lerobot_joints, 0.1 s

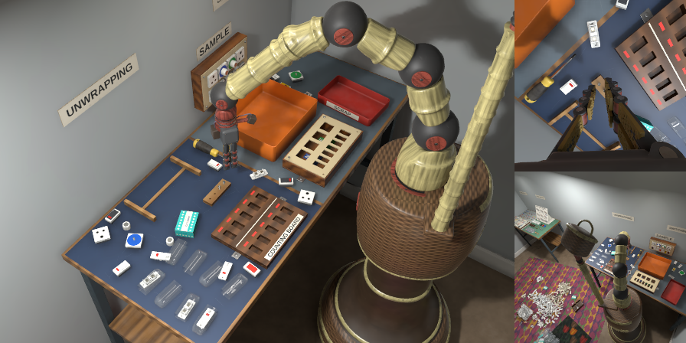R joints -4 22 31 84 -1 43 -28, 633 44 126, 0 -1 -100, -54 84 -1, 18. Torso joints 257. Base. Camera 248 1228 1474, 16 -64 -75, -97 -24 0
{"j1.pos": -4.3, "j2.pos": 21.6, "j3.pos": 31.4, "j4.pos": 83.6, "j5.pos": -0.7, "j6.pos": 43.4, "j7.pos": -28.1, "grip.pos": 13, "t1.pos": 257.0, "forward.pos": 0.0, "left.pos": 0.0, "turn_left.pos": 0.0}

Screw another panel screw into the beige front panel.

{"j1.pos": -6.6, "j2.pos": 25.6, "j3.pos": 30.3, "j4.pos": 79.7, "j5.pos": -0.1, "j6.pos": 44.4, "j7.pos": -47.5, "grip.pos": 13, "t1.pos": 257.0, "forward.pos": 0.0, "left.pos": -0.2, "turn_left.pos": 0.0}
